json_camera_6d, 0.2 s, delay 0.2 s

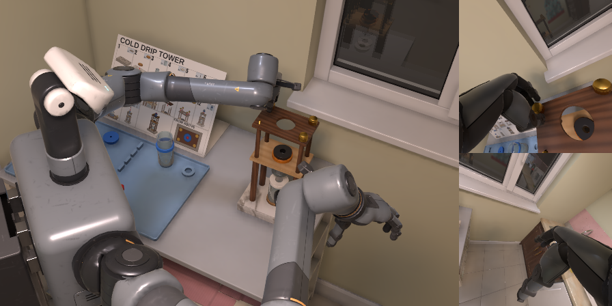R 252 154 1220, -3 69 72, 92 -27 30, 96, tips 17 -13 122, 29 106 123, 6 107 125, -18 107 121. L 115 -141 1738, -2 69 72, -20 70 -68, 28, tips 17 -25 123, 26 -69 124, 6 -69 124, -13 -40 66. Base. Camera 2315, 3 -69 -72
{"right": {"position": [0.252, 0.154, 1.220], "rotation": [-0.401, -0.670, 0.624, 0.915, -0.269, 0.299], "gripper": 0.096, "thumb": [0.017, -0.013, 0.122], "index": [0.029, 0.106, 0.123], "middle": [0.006, 0.107, 0.125], "ring": [-0.018, 0.107, 0.121]}, "left": {"position": [0.115, -0.141, 1.738], "rotation": [0.978, 0.165, -0.125, -0.205, 0.702, -0.682], "gripper": 0.028, "thumb": [0.017, -0.025, 0.123], "index": [0.026, -0.069, 0.124], "middle": [0.006, -0.069, 0.124], "ring": [-0.013, -0.040, 0.066]}, "base": [0.000, 0.000, 0.000]}

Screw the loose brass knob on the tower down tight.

{"right": {"position": [0.252, 0.154, 1.220], "rotation": [-0.402, -0.671, 0.624, 0.915, -0.269, 0.300], "gripper": 0.096, "thumb": [0.017, -0.013, 0.122], "index": [0.029, 0.106, 0.124], "middle": [0.006, 0.107, 0.125], "ring": [-0.018, 0.107, 0.121]}, "left": {"position": [0.116, -0.141, 1.738], "rotation": [0.987, -0.095, 0.131, 0.159, 0.720, -0.676], "gripper": 0.028, "thumb": [0.017, -0.025, 0.123], "index": [0.025, -0.068, 0.124], "middle": [0.006, -0.069, 0.124], "ring": [-0.013, -0.040, 0.067]}, "base": [0.000, 0.000, 0.000]}
